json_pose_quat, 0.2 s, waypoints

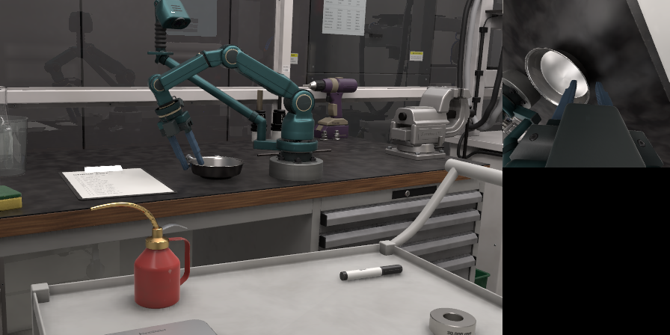R 101 -266 949, -22 35 -91, -10 -94 -33, 36. Camera 1600 242 1244, -96 -22 -19, -23 97 3
{"arm": {"position": [0.101, -0.266, 0.949], "rotation": [0.174, -0.977, 0.028, 0.120], "gripper": 0.036}}

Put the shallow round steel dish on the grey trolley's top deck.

{"arm": {"position": [0.099, -0.268, 0.949], "rotation": [0.171, -0.977, 0.002, 0.124]}}
